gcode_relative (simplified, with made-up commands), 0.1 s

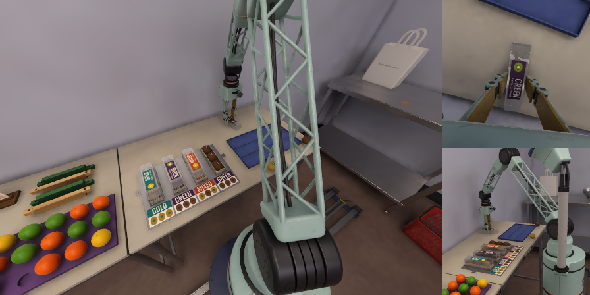R 764 -306 892, 0 0 -100, -15 99 0, 48. Base. Head -30 46. Camera 50 170 1493, 60 -35 -72, -50 -87 0

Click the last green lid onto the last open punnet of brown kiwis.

G91 G1 X0.1 Y0.0 Z4.3 A0.0 B0.0 C0.0 S44.6
